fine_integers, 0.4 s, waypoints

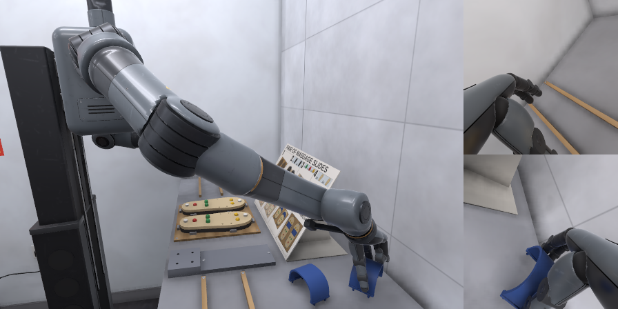R 614 -397 63, 13 -20 -97, 84 54 0, 79, tips 16 -1 125, 28 94 125, 6 94 125, -13 41 58. L 360 401 158, -1 0 -100, -47 -88 0, 96, tips 16 13 122, 29 -106 123, 6 -107 125, -13 -40 67. Base. Camera 174 -812 479, 26 94 -23, 96 -27 -3
61426,-39684,6288,13983,25650,-1684,7863,1643,-121,12508,2790,9431,12520,560,9353,12483,-1339,4129,5790,36013,40058,15830,30446,-7682,-222,9600,1643,1334,12165,2912,-10641,12283,560,-10691,12452,-1312,-4037,6664,0,0,0

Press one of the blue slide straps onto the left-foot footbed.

54293,-37355,11051,14003,25620,-1512,6338,1741,968,12607,2790,8830,12619,560,8654,12383,-1344,4274,5648,35924,40064,15865,30448,-7683,-207,9600,1648,1344,12197,2968,-10719,12306,560,-10706,12450,-1331,-4035,6675,2,-3,2
